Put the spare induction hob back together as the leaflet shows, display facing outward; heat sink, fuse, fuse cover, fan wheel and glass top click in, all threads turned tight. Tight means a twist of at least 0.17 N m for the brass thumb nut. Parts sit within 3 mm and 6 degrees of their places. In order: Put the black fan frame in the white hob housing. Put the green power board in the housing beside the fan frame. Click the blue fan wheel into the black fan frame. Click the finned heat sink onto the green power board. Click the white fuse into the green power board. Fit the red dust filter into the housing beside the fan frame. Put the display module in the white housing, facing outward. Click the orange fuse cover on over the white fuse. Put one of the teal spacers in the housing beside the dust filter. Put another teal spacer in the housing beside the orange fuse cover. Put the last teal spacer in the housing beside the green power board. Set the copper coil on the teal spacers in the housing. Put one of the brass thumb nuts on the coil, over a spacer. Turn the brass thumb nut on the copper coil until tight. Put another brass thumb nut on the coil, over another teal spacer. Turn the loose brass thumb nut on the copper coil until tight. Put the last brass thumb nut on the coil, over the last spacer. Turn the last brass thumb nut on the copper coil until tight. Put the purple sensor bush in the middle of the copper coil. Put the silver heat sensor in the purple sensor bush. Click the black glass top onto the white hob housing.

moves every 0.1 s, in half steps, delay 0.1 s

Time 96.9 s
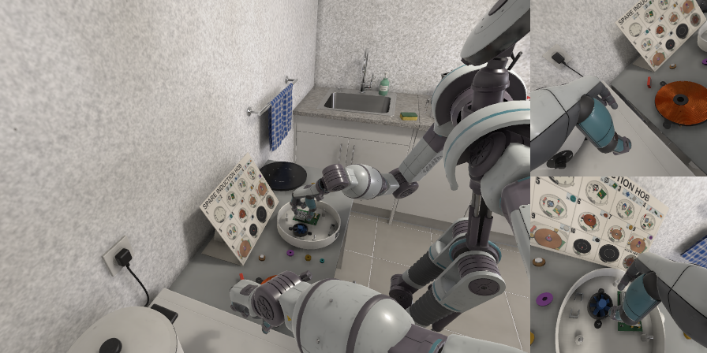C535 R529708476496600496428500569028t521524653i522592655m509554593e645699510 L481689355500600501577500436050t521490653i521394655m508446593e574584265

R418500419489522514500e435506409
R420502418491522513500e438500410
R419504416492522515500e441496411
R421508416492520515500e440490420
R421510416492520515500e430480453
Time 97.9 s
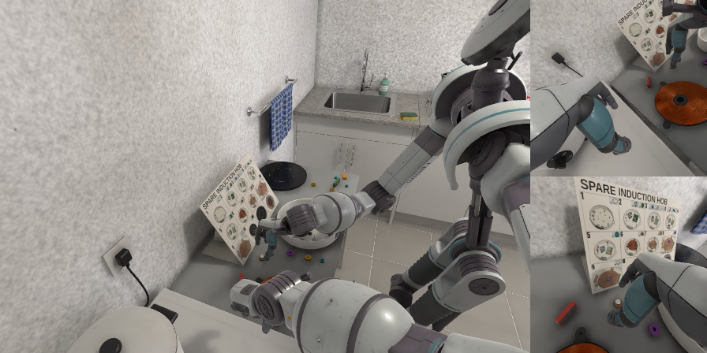C535 R488711435471595487458500591039t521517653i521599655m509554593e605691479 L482689355500600501577500436050t521490653i521394655m508446593e574584265

R452510454493516512500e432452496
R469506471495512509500e453466498
R486504489e477484502
Re493494503
hold
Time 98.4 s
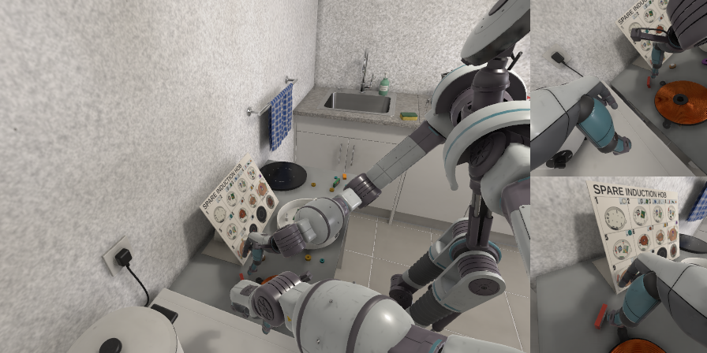C535 R474714422458590489473500596039t521517653i521599655m509554593e590681477 L482690355500600501577500436050t521490653i521394655m508446593e574584265

hold
hold
hold
hold
hold
R492500484498502501500e482486495
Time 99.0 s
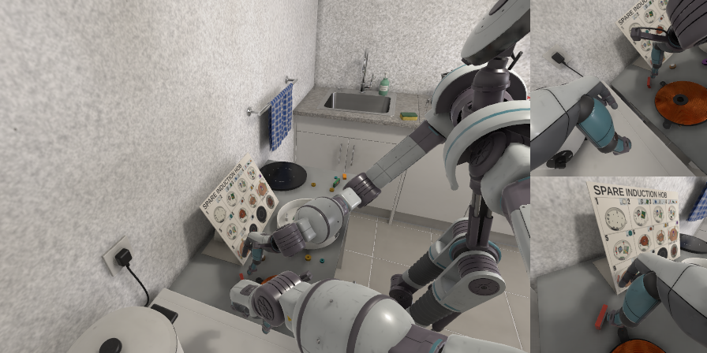C535 R474713423458590488472500596039t521517653i521599655m509554593e590680478 L482689355500600501577500436050t521490653i521394655m508446593e574584265

R485502467e465472487
R478502457500504500500e456462481
R481508460e458462480
R486518471e466468489
R492530484e474476501
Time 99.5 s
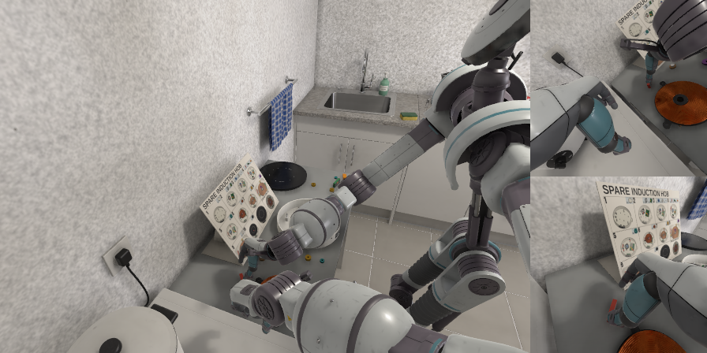C535 R470714415458590489475500597039t521517653i521599655m509554593e582674474 L482689355500600501577500436050t521490653i521394655m508446593e574584265

R498538496e480482509
R500536500e484484512
R499526503e485484511
R500520500e488488508
Re494494505
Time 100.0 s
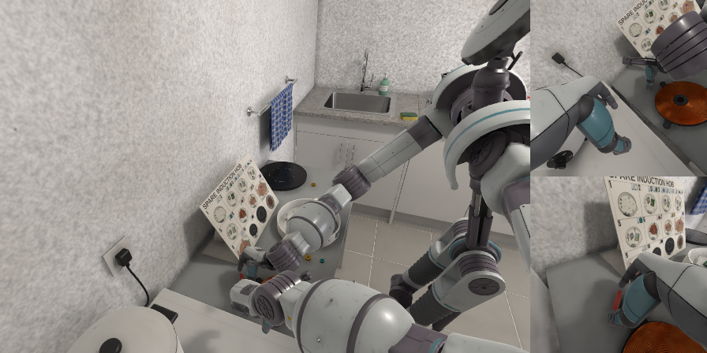C535 R469722413457590489475500597039t521517653i521599655m509554593e577669476 L482689355500600501577501436050t521490653i521394655m508446593e574584265

hold
hold
hold
Rt500504500i500498500
R500500500500502500500t500508500i500495500
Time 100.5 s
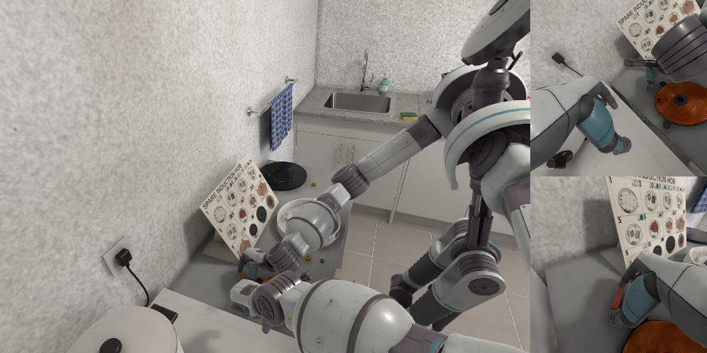C535 R469724413458590489475500597039t521517653i521599655m509554593e576668476 L482689355500600501577500436050t521490653i521394655m508446593e574584265

Rt500507500i500495500
Ri500495500
Rt500503500i500494500
Rt500503500i501494500
Rt500502499i500497499
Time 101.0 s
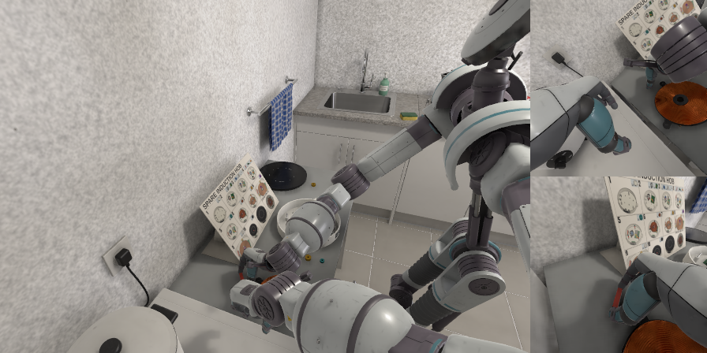C535 R469724413458590489476500597028t521524653i522592655m509554593e576668476 L482689355500600501577500436050t521490653i521394655m508446593e574584265

Rt501508498i501492498m500500497
Rt502515497i502486497m500499496
Rt502516497i502484497m500499496
Rt501516497m500500496
Rm500500496
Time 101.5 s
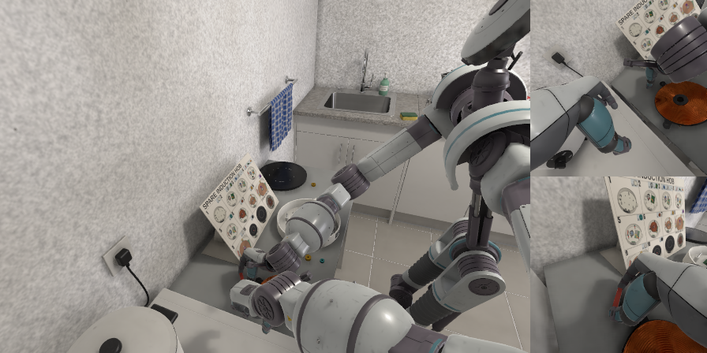C535 R469724413458590489476500597026t521526653i522591654m509553589e576668476 L482689355500600501577500436050t521490653i521394655m508446593e574584265

Rm500500496
Rm500500496
hold
Rm500500496
R500498500e494494507
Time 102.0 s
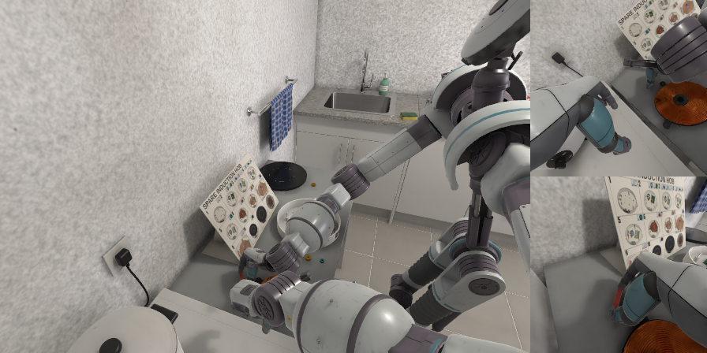C535 R469724413458590489476500597026t521526653i522591654m509554583e576668476 L482689355500600501577500436050t521490653i521394655m508446593e574584265

R500494500e490486511
R498486501m500502498e484482514
R498480501e483478515
R501472502e478472519
R501458502e474464525
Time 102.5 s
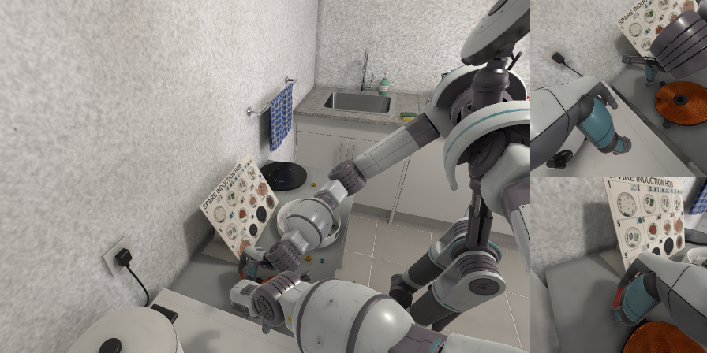C535 R469721413457590489476500597027t521526653i522591654m509555579e574665478 L482689355500600501577500436050t521490653i521394655m508446593e574584265

R506456504499496498500e481470531
R515464513499492498500e494486540
R531476529499486498500e512500567
R547486544499478498500e524506595
R564492561499470498500e538506624
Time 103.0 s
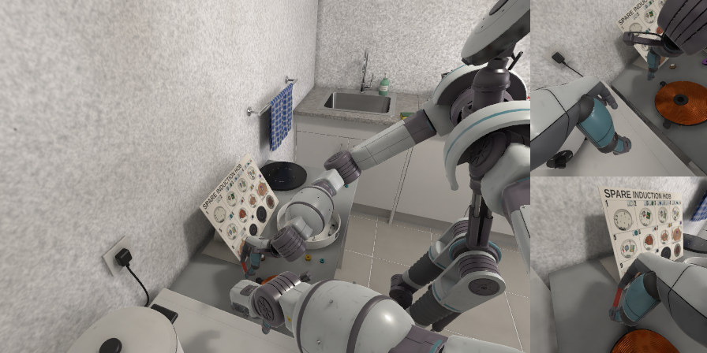C535 R474712417459590486469500595027t521526653i522591654m509556579e571659489 L481689355500600501577501436050t521490653i521394655m508446593e574584265

R574490569500464500500e551504637
R578488572500462500500e565506639
R580490571499460498500e570498635
R580490571499460498500e572484634
R579490574499462498500e574468631
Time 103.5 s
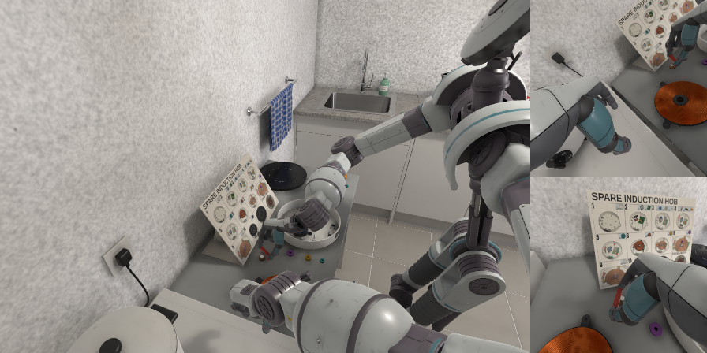C535 R493709434465590474440500580027t521526653i522591654m509556579e584661522 L482689355500600501577501436050t521490653i521394655m508446593e574584265

R579490574499462498500e578462625
R578490572499462498500e581454621
R576490568499462498500e583452611
R570488564499464498500e582448601
R561492555499468498500e574450582
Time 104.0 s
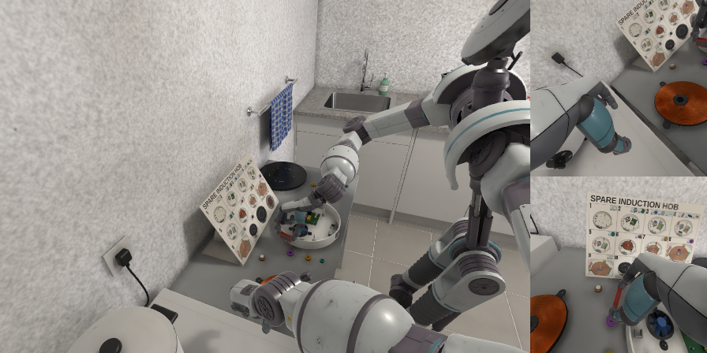C535 R513706451475590465418499557027t521526653i522591654m509556579e604651553 L482689355500600501577501436050t521490653i521394655m508446593e574584265

R550496545499474498500e561458564
R533506533497482499500e546472542
R524522522499488498500
R512538512
R504546505
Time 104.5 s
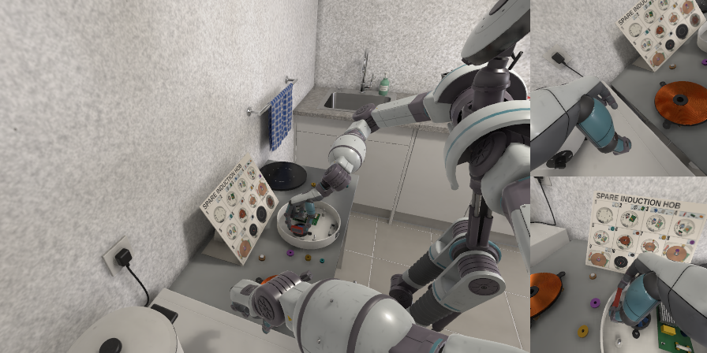C535 R523708460483591461409500541027t521526653i522591654m509556579e618642567 L482689355500600501577501436050t521490653i521394655m508446593e574584265

R501542502497498499500
R500528500
R501514502500500500500
R500506500e496500500
Re496496500
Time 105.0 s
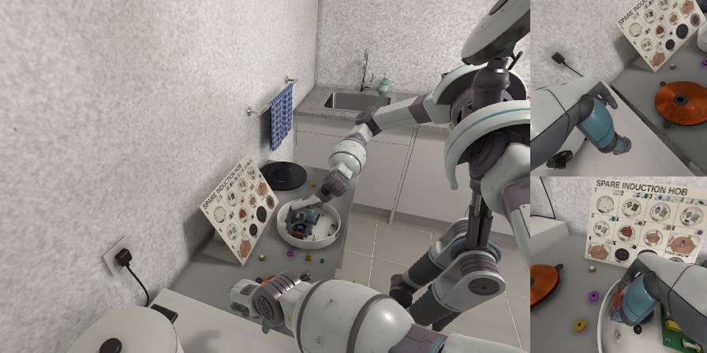C535 R524716461483590461409501541027t521526653i522591654m509556579e621646566 L482689355500600501577501436050t521490653i521394655m508446593e574584265

hold
hold
hold
hold
hold
R502500499503500505500t502516497
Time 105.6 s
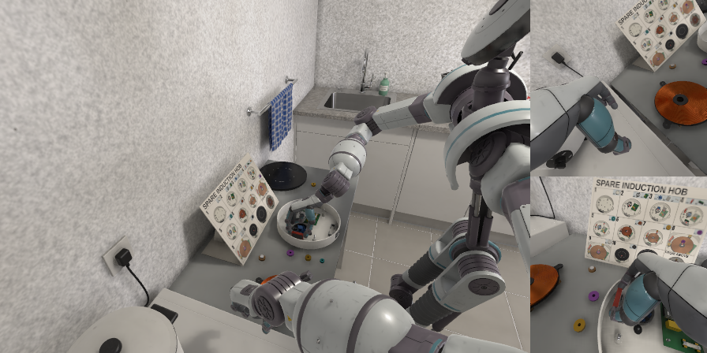C535 R524716461483590461409501541027t521526653i522591654m509556579e620646566 L482689355500600501577500436050t521490653i521394655m508446593e574584265

R504504498509502515500
R504506498510502517500
R504506498
R500504500502502504500
R500506500
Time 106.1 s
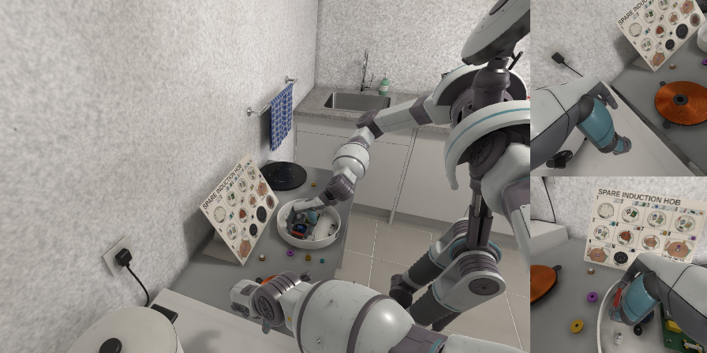C535 R524716461475591465409491541027t522526653i522591654m509556579e622649565 L482689355500600501577501436050t521490653i521394655m508446593e574584265

R500506500
R500504500
R502504499
hold
R500502500498500496500e493492503
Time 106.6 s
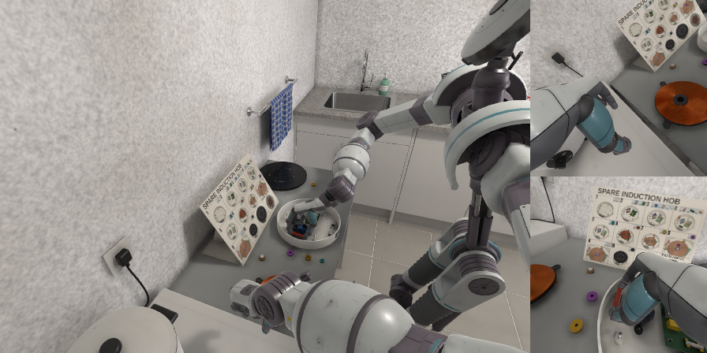C535 R524718461475591466410491542027t522526653i522591654m509556579e623650564 L482689355500600501577500436050t521490653i521394655m508446593e574584265

R498502501497500493500
R496504502496500491500
R495506503495500489500
R495506503496500491500
R496510502
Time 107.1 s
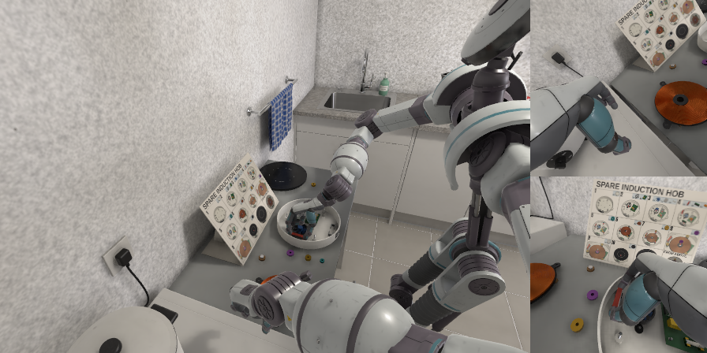C535 R523718461480591463409497542027t522526653i522590654m509556579e621648565 L482689355500600501577500436050t521490653i521394655m508446593e574584265

R501514502
R501500502
hold
hold
hold
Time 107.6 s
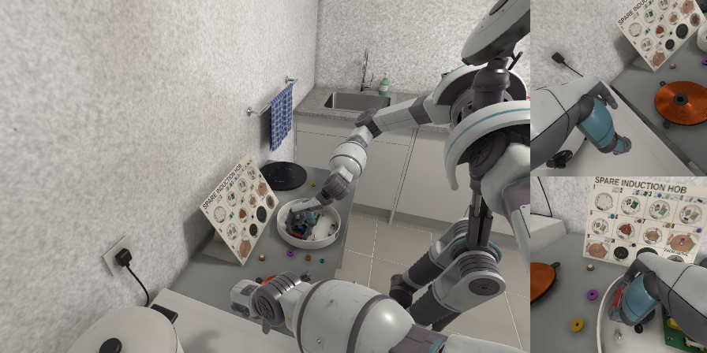C535 R523719461482591462409499542027t523526653i522591654m509556579e621648565 L482689355500600501577500436050t521490653i521394655m508446593e574584265

hold
hold
R500494500
R500490500
hold
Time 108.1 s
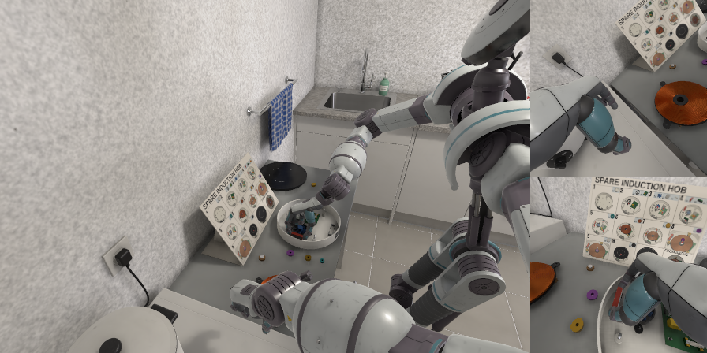C535 R523718461482591462409499542027t522526653i522591654m509556579e621648565 L482689355500600501577501436050t521490653i521394655m508446593e574584265

hold
hold
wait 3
Rt499516497
hold
hold
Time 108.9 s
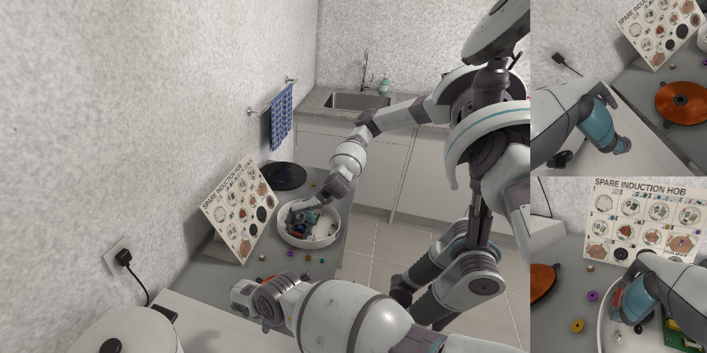C535 R523717461482591462409499542027t522526653i522591654m509556579e621647565 L482689355500600501577500436050t521490653i521394655m508446593e574584265

R500498500
R500492500
R500490500503498501500
R502494499505496506500
R502500499504496509500
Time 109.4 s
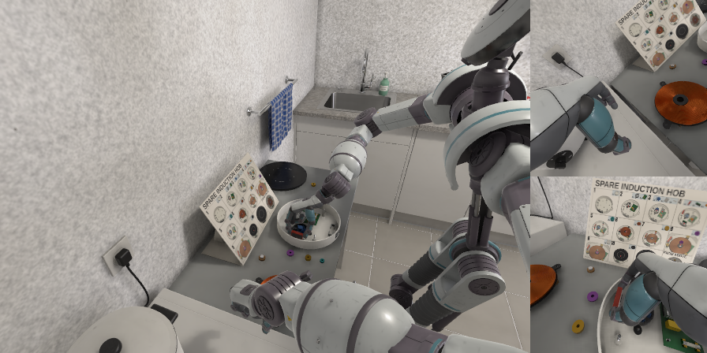C535 R523716461482591462409499542027t521526653i522591654m509556579e620647565 L482689355500600501577500436050t521490653i521394655m508446593e574584265

R503504501
R501504502
R500504500
R500506500
Rt502516497
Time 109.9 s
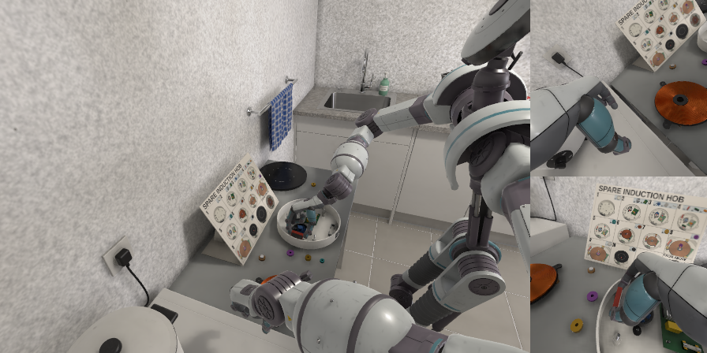C535 R524717461479591464409494540027t521526653i522591654m509556579e622648565 L482689355500600501577501436050t521490653i521394655m508446593e574584265

R500504500
R502504499
R502504499499500498500
R498502501497500495500e490488502
R495502503498500490500
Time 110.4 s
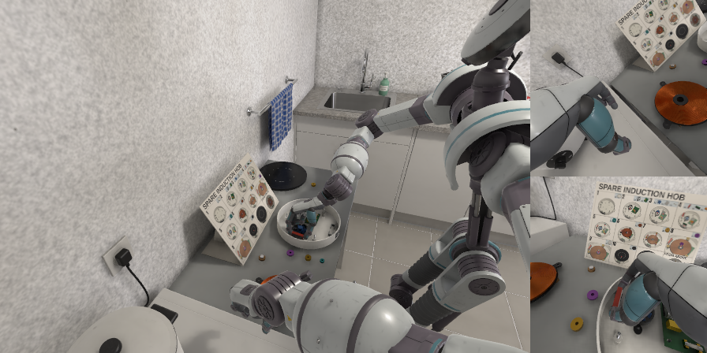C535 R524718461479591464409495540027t521526653i522591654m509556579e622649565 L482689355500600501577500436050t521490653i521394655m508446593e574584265

R495504503497500488500
R496508502495500489500
R496508502
R499510503
R500512500
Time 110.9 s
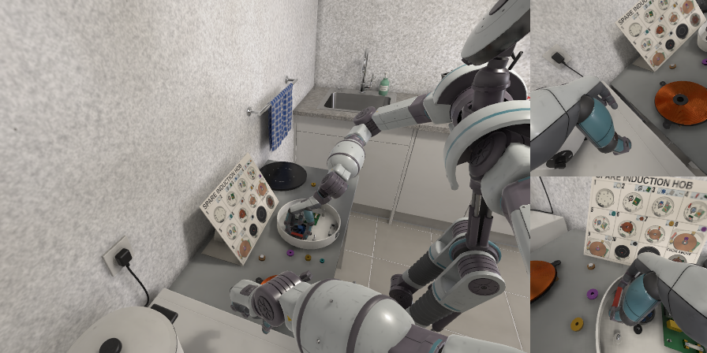C535 R523719461486591461409503540027t522526653i522591654m509556579e619646565 L482689355500600501577500436050t521490653i521394655m508446593e574584265

R500510500
R500500500
R500496500
hold
hold
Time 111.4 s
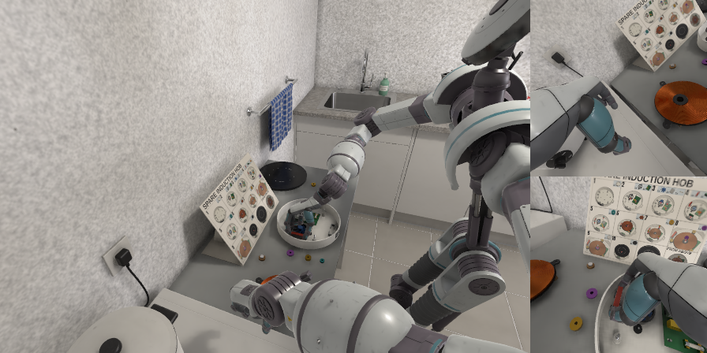C535 R523719461486591461409503540027t522526653i522590654m509556579e620646565 L482689355500600501577500436050t521490653i521394655m508446593e574584265

hold
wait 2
R500504500
R500510500
R502512499
R502514499
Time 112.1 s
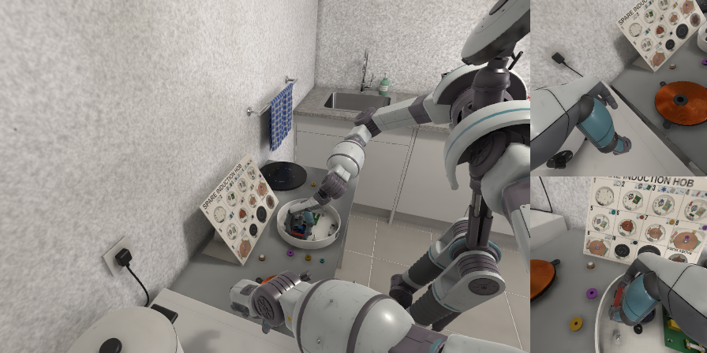C535 R523720461486591461409503540027t522526653i522590654m509556579e620647565 L482689355500600501577501436050t521490653i521394655m508446593e574584265

hold
hold
hold
hold
R500500500
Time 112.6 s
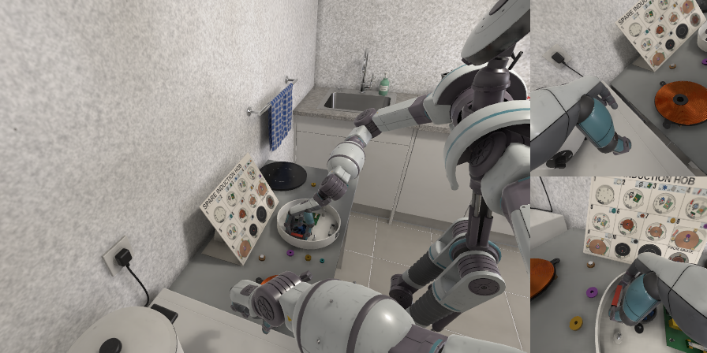C535 R523721461486591461409503540027t522526653i522590654m509556579e620647565 L482689355500600501577500436050t521490653i521394655m508446593e574584265

R500498500
R500496500
R501490502
R503482507498500501500
R508480521495500503500
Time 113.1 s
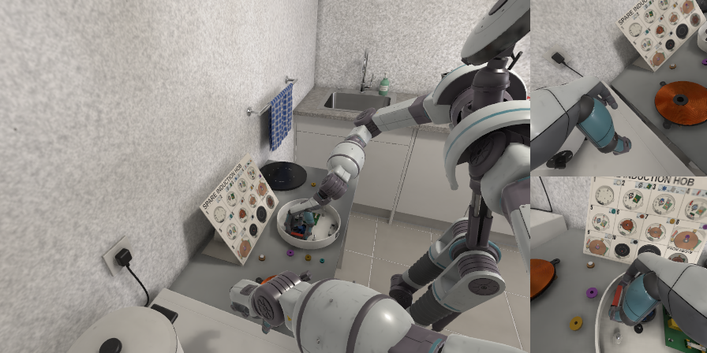C535 R523720461486591461409503540027t522526653i522590654m509556579e620647565 L481689355500600501577500436050t521490653i521394655m508446593e574584265

R513484538491500504500
R516492548488500508500e558482535
R518498549486500509500e564484532
R518504543488502508500e558488526
R512504534489502505500
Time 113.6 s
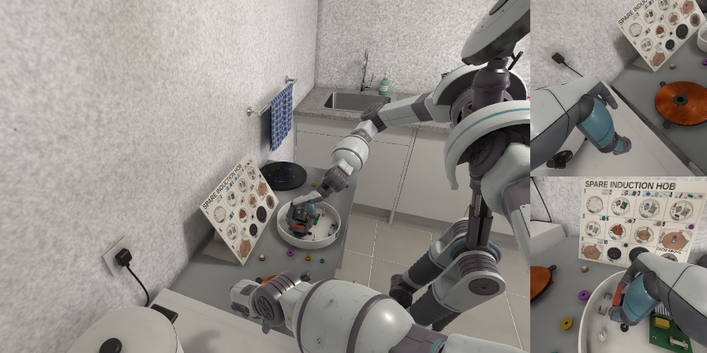C535 R526716470482587454408502540027t522526653i522590654m509556579e631643572 L482689355500600501577501436050t521490653i521394655m508446593e574584265

R508504523491500504500
R505504515495500503500
hold
hold
R500502500
